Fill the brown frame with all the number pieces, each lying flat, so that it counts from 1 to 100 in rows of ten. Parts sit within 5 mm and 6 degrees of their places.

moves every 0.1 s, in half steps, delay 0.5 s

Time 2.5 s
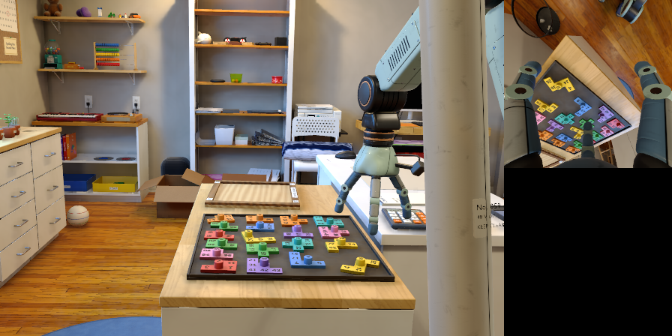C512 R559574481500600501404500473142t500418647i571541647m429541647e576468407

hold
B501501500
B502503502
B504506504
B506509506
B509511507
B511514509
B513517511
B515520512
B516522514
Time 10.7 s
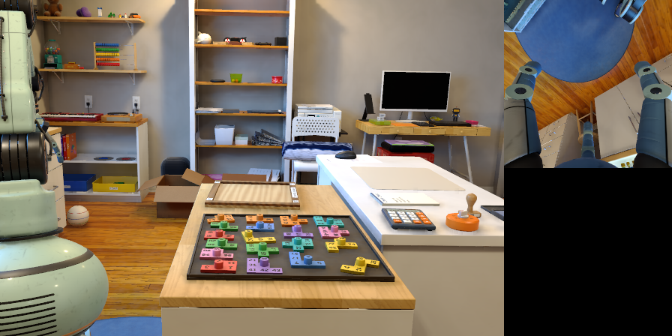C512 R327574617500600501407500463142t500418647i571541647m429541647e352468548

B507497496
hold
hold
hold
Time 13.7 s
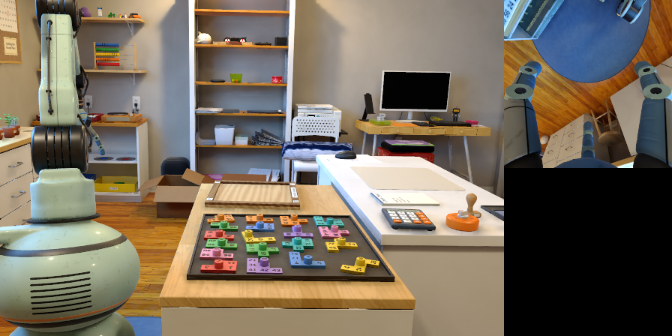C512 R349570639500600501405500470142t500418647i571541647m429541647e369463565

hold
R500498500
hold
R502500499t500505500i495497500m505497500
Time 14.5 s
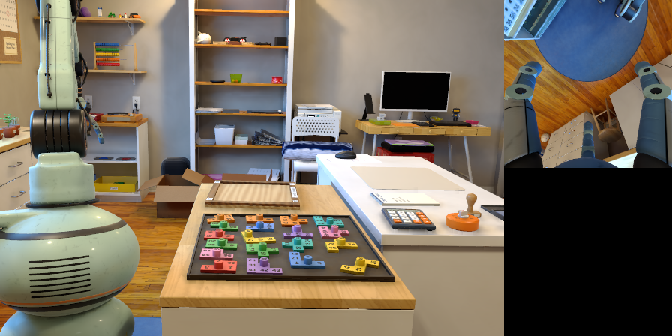C512 R349563639500600501405500470142t500418647i571541647m429541647e369457566

R587514450502518499500t500505500i490495500m510495500
R594516447502518499500t500506500i490494500m510494500
R595516444502518499500t500507500i490494500m510494500
R595516444501520497500t500508500i490494500m510494500
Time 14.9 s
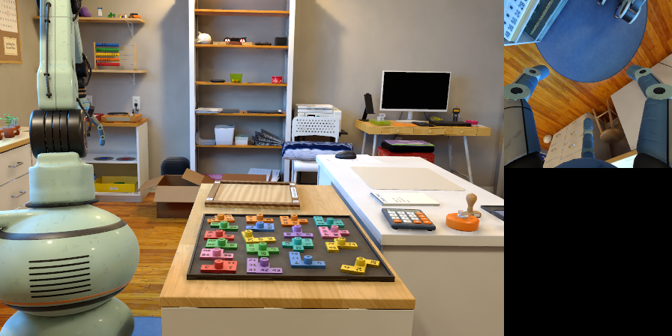C512 R356564635500600501403500474121t500431647i559534647m441534647e371455562

R595516444499520498500t500508500i490494500m510494500
R595516444499518498500t500508500i490494500m510494500
R595516444501518497500t500509500i490494500m510494500
R595516444501518497500t500509500i489494500m511494500
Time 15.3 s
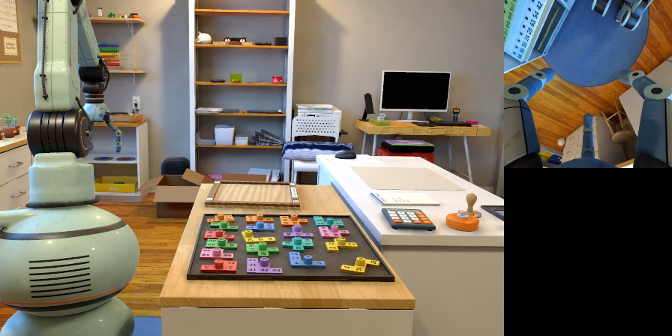C512 R376568623500600503401500487097t500439647i547527647m453527647e375452553

R596518446501518497500t500511500i489494500m511494500
R596518446501520497500t500512500i489494500m511494500
R596518446500520496500t500512500i495497500m505497500
R598516445500518496500t500512500i496498500m504498500
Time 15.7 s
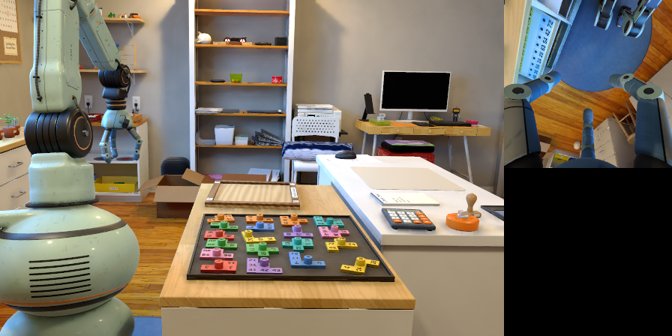C512 R397571611501600504400501501072t500449647i535520647m465520647e376450548

R598516445499518498500t500507499i498499499m502499499
R596518446499518498500t500508497i487493495m513493495
R597518448500518496500t500505500i499499500m501499500
R597516448500518496500t500506498i493496497m507496497
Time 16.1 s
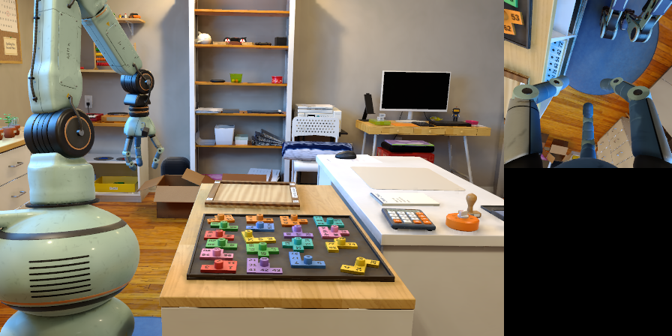C512 R417575599502600505401502516045t500463647i524514647m476514647e379450548

R596516446501518497500t500514495i486491492m514491492
R598518445501520497500t500500501i504502501m496502501
R598518445498520496500i509505504m491505504
R597518448498518496500
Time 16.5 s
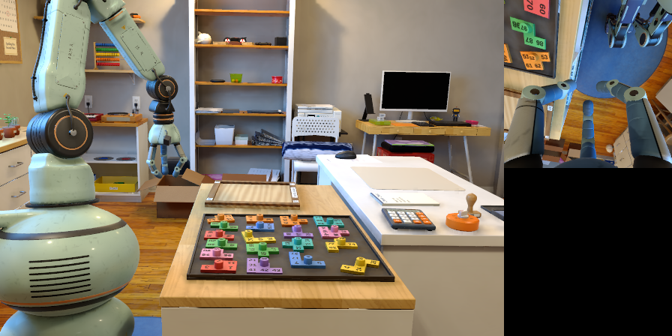C512 R438579586504600505404502529027t500474645i516510645m484510645e387452553

R597518448501518497500
R598518445501518497500
R598518445498518496500
R599518447498520496500
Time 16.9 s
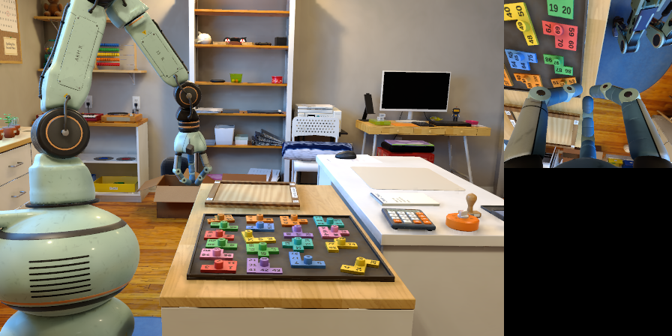C512 R459582574505600505410503543024t500478645i516509644m484509644e401454555

R597518448501518497500
R598518445501518497500
R598518445498520496500
R597516448498520496500
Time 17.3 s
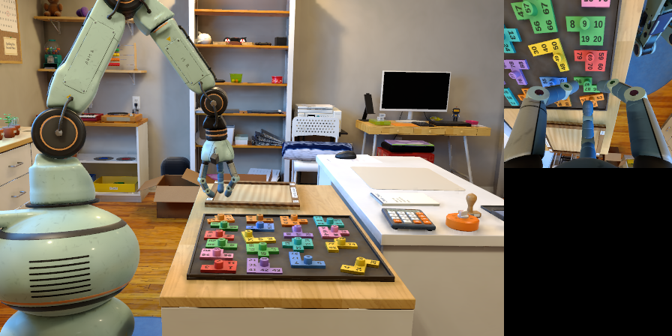C512 R480586562507600504416504555033t500475646i521512646m479512646e417460554

R597518448501518497500
R596518446501518497500
R595518444498518496500
R596518446498518496500
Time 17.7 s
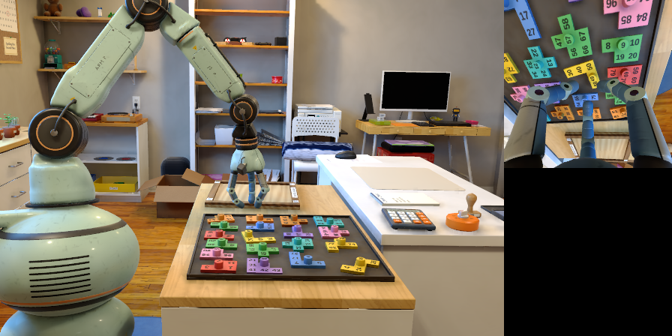C512 R501590550509600503425504566033t500475646i521512646m479512646e433467549

R596518446500518496500
R596518446500520496500
R596518446500520496500
R597520448499518498500
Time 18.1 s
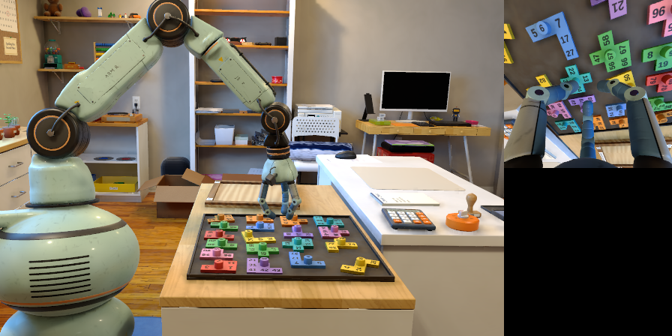C512 R522593538510599502435505576033t500475646i521512646m479512646e448478542

R590524451499516498500
R580526454500516496500
R563526465500512496500
R544524476499508498500
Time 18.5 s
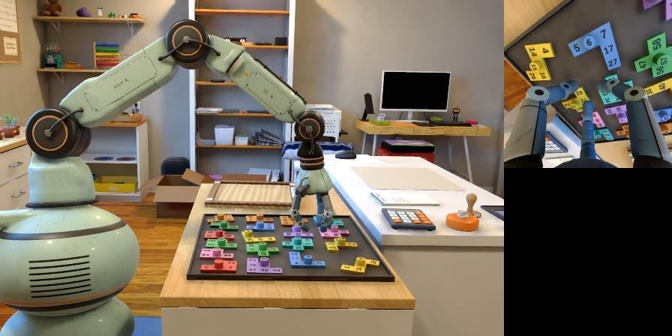C512 R543597525512599501447506585033t500475646i521512647m479512646e460492534

R523516489499504498500
hold
hold
hold
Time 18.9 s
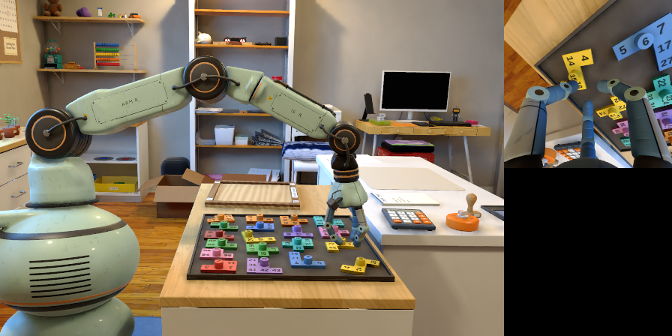C512 R560602515513599499457506590033t500475646i521512647m479512646e470513526

R503506492
R502514486501502497500i499500500m501500500
R502520490t500504499i495497498m505497498
R501524497500500500500t500504500i496498500m504498500
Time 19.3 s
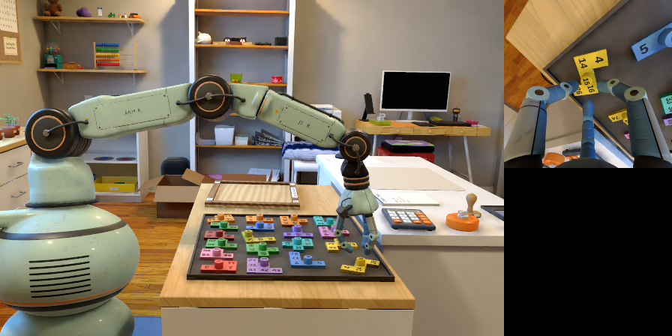C512 R563604514513599499459507591033t500475646i521512647m479512646e472519525

R500526500t500504500i497498500m503498500
R500522500t500504501i498499501m502499501
Rt500504500i497498500m503498500
R500504500t500505500i496498500m504498500
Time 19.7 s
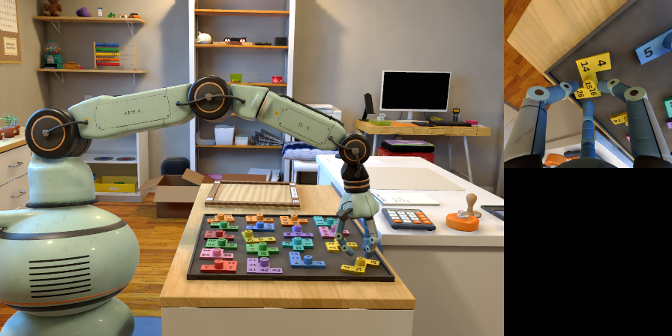C512 R563607512515599499460507591031t500476646i520512646m480512646e472520524

Rt500505500i496498500m504498500
R500498500t500499500i501500500m504498500
R500488500t500502499i497498499m502499499
R500476500t500506497i493495496m506496496
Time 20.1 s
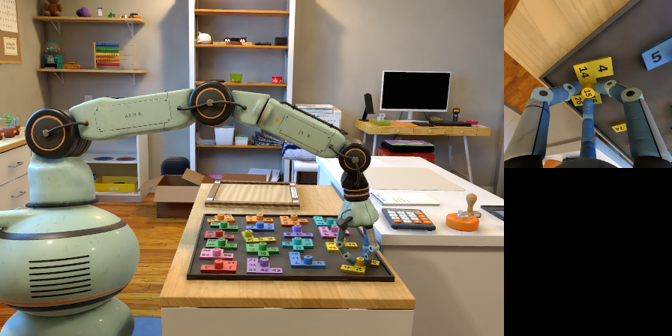C512 R563611512514599499459507591022t500481647i517510647m484509646e473523524

R500462500i493496496m504497497
R498456501t500505498i494497497
R496466506500506500500
R495478516500514500500
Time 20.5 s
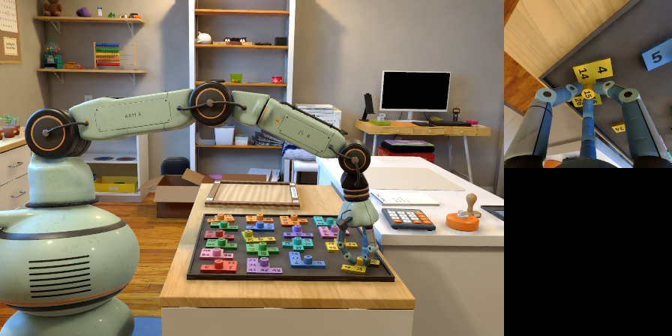C512 R563610512514599499459507591018t500482647i516509647m486508647e472522524

R489486528500522500500i495496498
R485488534500530500500
R484494539500534500500
R483498542498536501500
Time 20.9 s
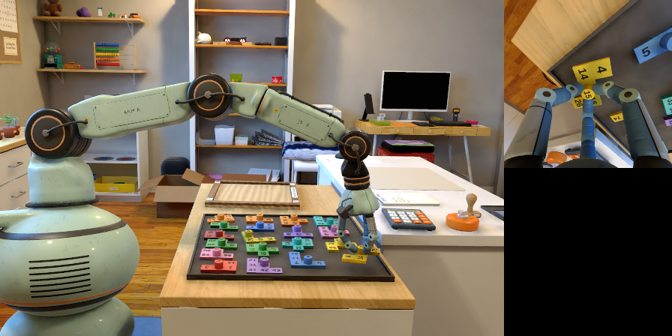C512 R563602512514599499461507592017t500483647i514509646m486508646e471517524

R482500545499538503500
R482500545501538502500t500506498i494495497m505497498
R481500543500538500500t500506497i493495496m506497497
R484500544500538500500t500507497m507496497
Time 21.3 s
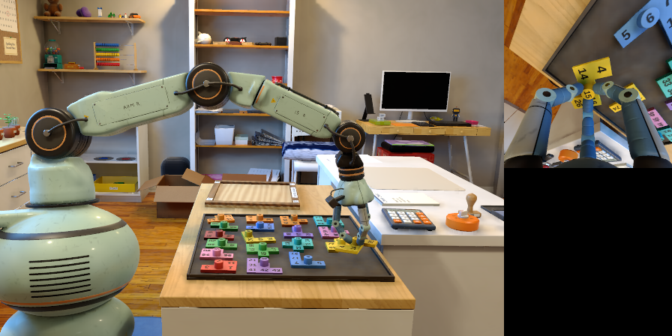C512 R560600519514599496481507598017t500483647i514509646m486508646e469511530

R484500544500538500500i493494496
R484500544500538500500
R481500543500538500500
R481500543500538500500t500506497i493495496m506496497
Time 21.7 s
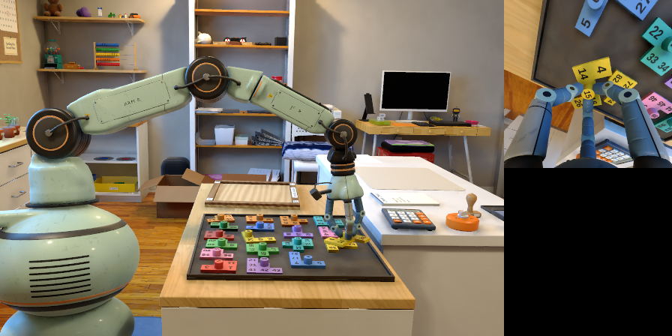C512 R556600529512599492509507599016t500484647i514509646m486508646e468508537

R482500545500538500500i492495496
R483500542501538502500
R484500544501538502500i493495497
R483500542500538500500i493495496
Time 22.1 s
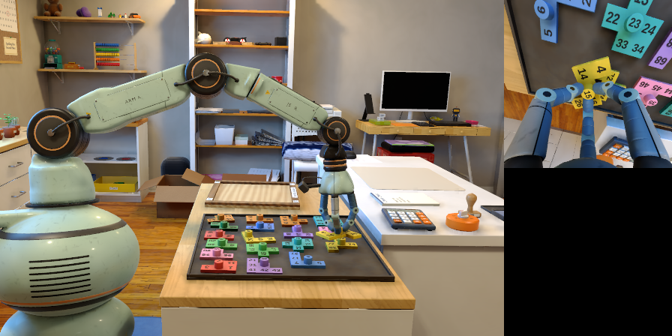C512 R553600538509599489538507592016t500484646i514508646m487508646e466506543

R482500545500538500500
R483498542498538501500
R483500542498538501500
R483500542500538500500
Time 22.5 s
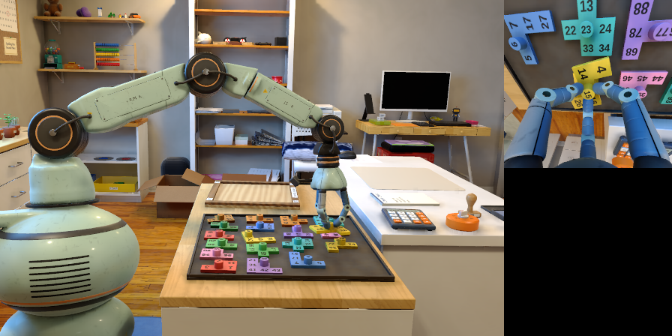C512 R549600548505599487562507578016t500484646i514508646m487508646e465506548

R484500544500538500500
R483500542500538500500i494495497
R481500543500538500500t500504498i495496498m504497498
R481500543500538500500t500505498i494495497
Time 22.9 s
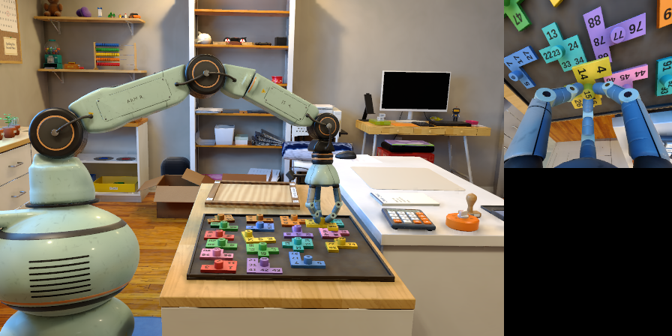C512 R545600557501599485582507557016t500484646i514508646m487508646e464507553

R484500544500538500500i495496497
R484500544500538500500t500505498
R483500542500538500500
R483500542500538500500
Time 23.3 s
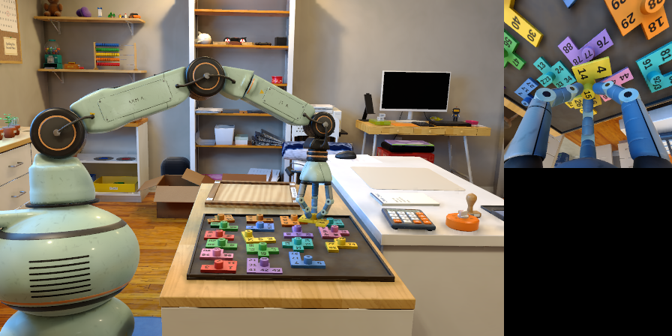C512 R541600566497599485595507531016t500484646i515508646m487508646e463509558

R483500542500538500500
R483500542503536501500
R483500542502538499500
R483500542500538500500
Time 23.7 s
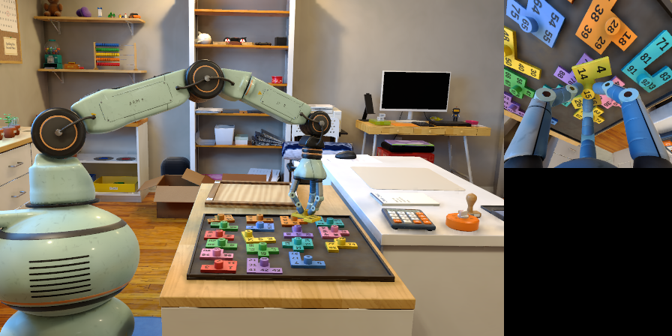C512 R537600576493599487600507502016t500483646i515508646m486508646e462511562

R481500543500538500500
R483500542500538500500
R483498542500538500500
R483500542500536500500
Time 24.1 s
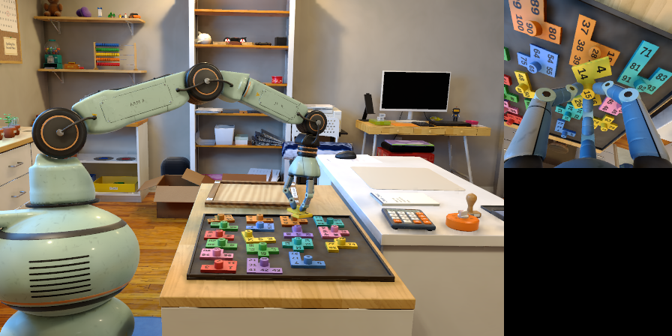C512 R533600585490599490596507474016t500483646i515508646m486508646e461512566

R482500540500536500500
R485500537501532502500
R489500528501524502500
R494500519500518500500
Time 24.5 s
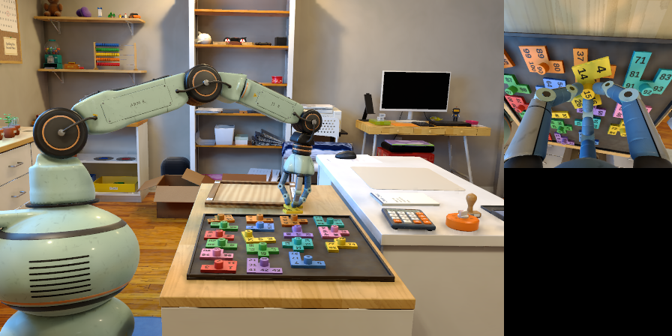C512 R529600595488599493585507447016t500483646i515508646m486508646e459513569

R495500509
hold
hold
hold
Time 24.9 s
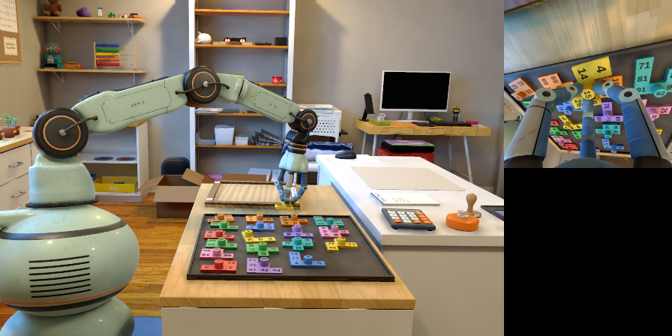C512 R526600603486599496570507429016t500483646i515508646m486508646e458515572

B503499500
B510497500
B521493500
B532489499
B542486499
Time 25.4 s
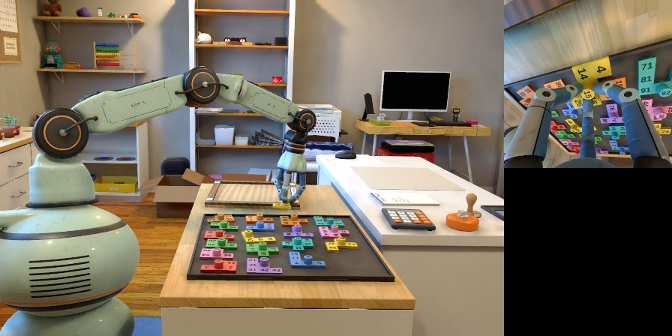C512 R525600604486599497567507426016t500483646i515508646m486508646e458514572

B550484499
B557482499
B560481499
B562480499
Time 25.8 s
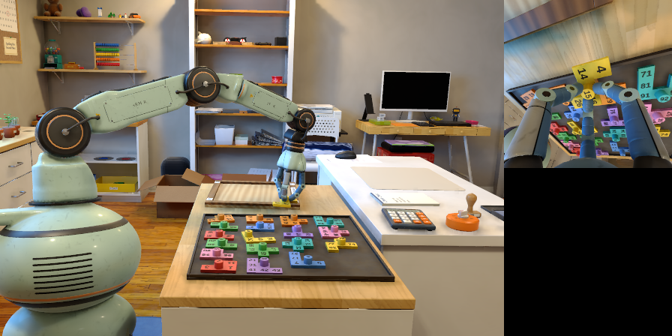C512 R526600612486599497567507426016t500483646i515508646m486508646e458514581

B560480499
B558481499
B553482499
B547484499
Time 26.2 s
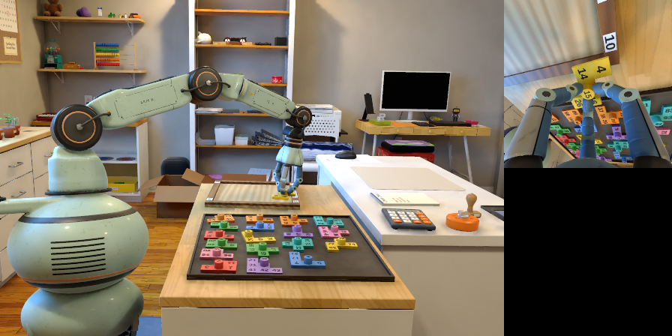C512 R526600637486599497567507426016t500483646i515508646m486508646e458514606

B539487499
B528491500
B517495500
Rm503497498 B507498500
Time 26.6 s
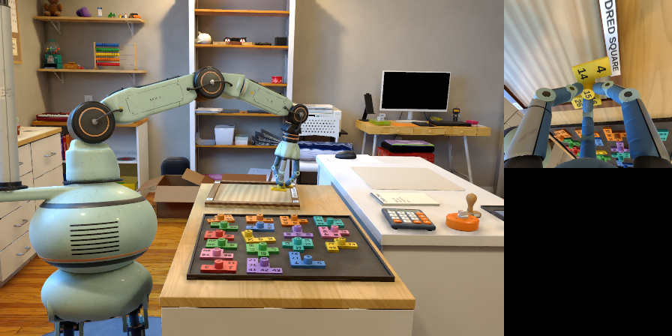C512 R526600664486599497567507426016t500483646i515508646m486508646e458514632

hold
hold
hold
hold
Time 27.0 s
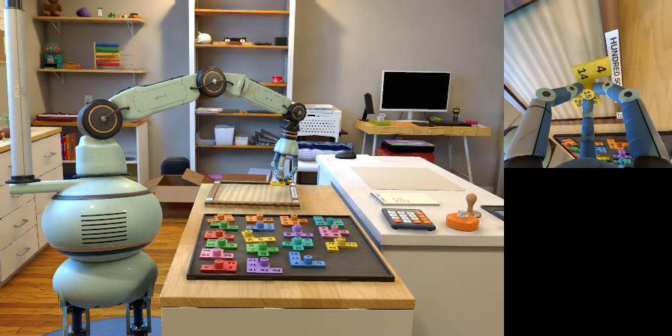C512 R527600678486599497567507426016t500483646i515508646m486508646e459514646

hold
hold
R493502504503502492500
R487506504505504487500
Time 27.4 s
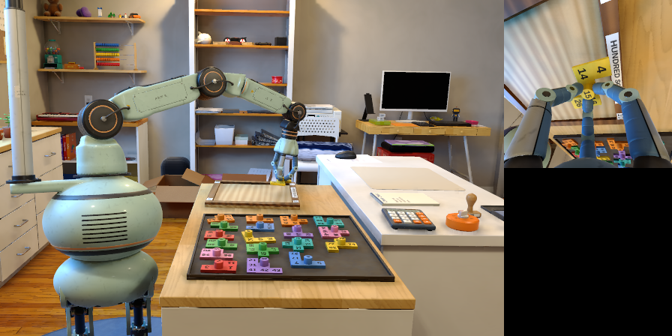C512 R527600677486599497567507426017t500483646i515508646m486508646e459514646

R488518504503504492500
R496534500
R500534500
R498522501
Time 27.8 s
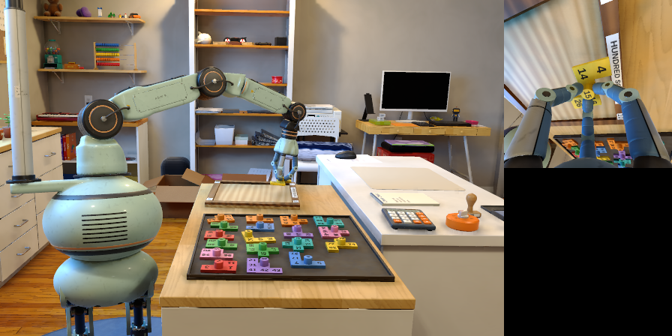C512 R526601678488599498566506425017t500483646i515508646m486508646e457512647

R498516501
R500514500
R503512501
R503512501
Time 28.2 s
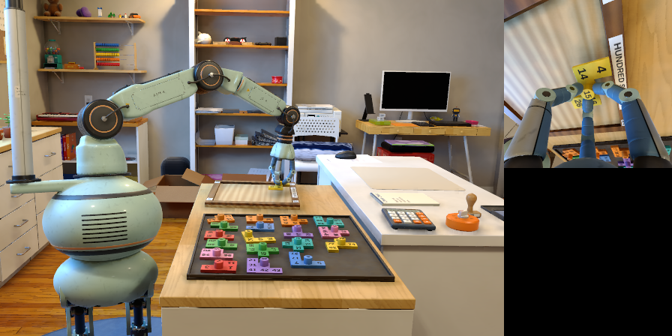C512 R525606678491600499565505424017t500483646i515508646m486508646e456510648

R502508499500502500500
hold
hold
hold
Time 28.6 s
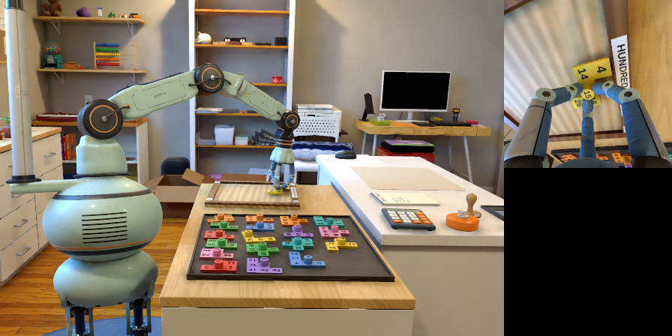C512 R525609678491600499565505424017t500483646i515508646m486508646e457512648

Rt500503499i497498499m502498499
Rt500499500i499500500m501500500
Rt500498500i502501500m498501500
Rt500496500i504502500m496502500
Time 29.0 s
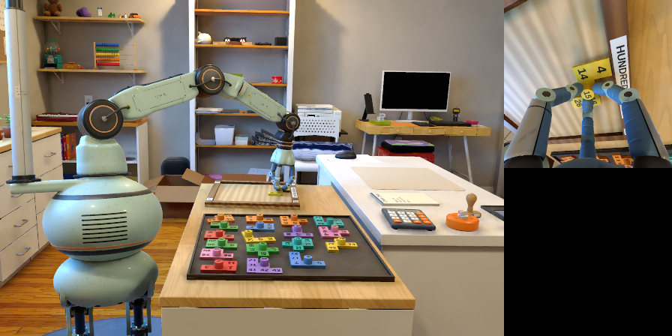C512 R525610678492600499564505424019t500482647i515509646m485508646e457513648

Rm497502500
Ri502501500
Rt500499500m498501500
Rt500499500i501500500m499501500
R500488500
R500470500i501501500
R497460490t500497500i503502500m497502500
R492464475
R483474452499502498500
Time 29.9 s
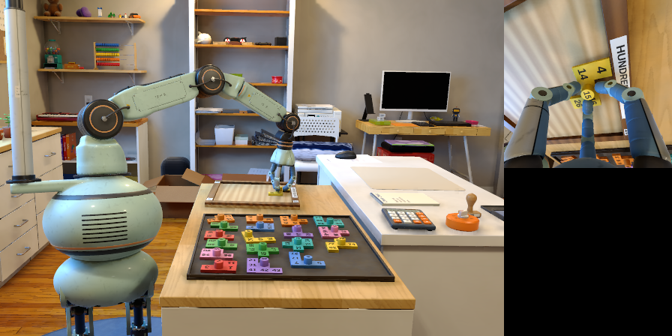C512 R525610678491600499564505424026t500479647i518510646m482510646e457513648

R477482431499504498500
R471488414499504498500
R468496404500504500500
R465498401500504500500
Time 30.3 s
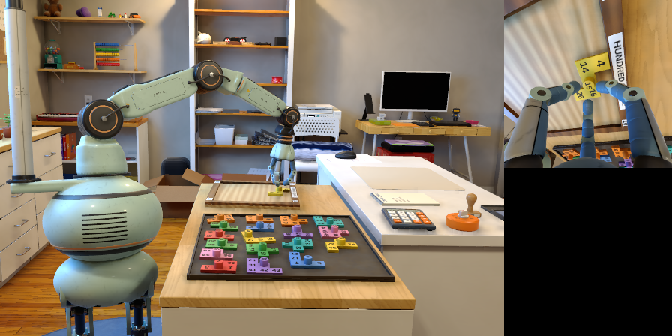C512 R524603676492600499565505424031t500476647i521512646m480511646e455506647

R465500401499504498500
R466500399499504498500
R466500399499504498500
R467498401499504498500
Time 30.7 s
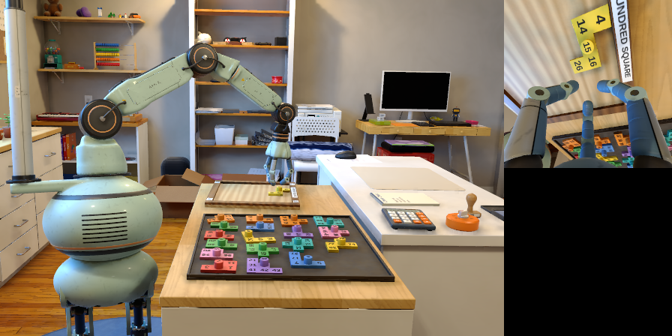C512 R518601658493600500562504422033t500475647i521512646m479512646e451492640

R467498401500504500500
R467500401498504501500
R467500401497506499500
R465500401499506498500
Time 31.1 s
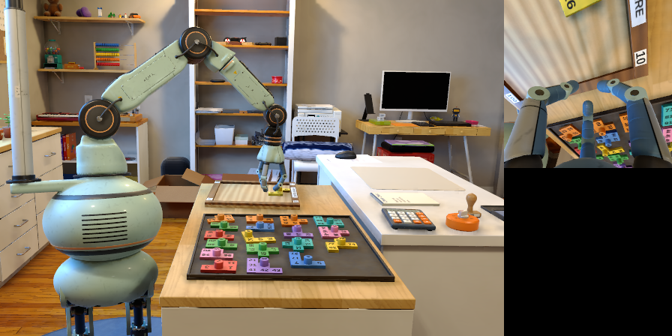C512 R511601636495600500560503420033t500475647i521512646m479512646e448482630

R464500400499504498500
R466500399499504498500
R467500401
R467500401497504499500
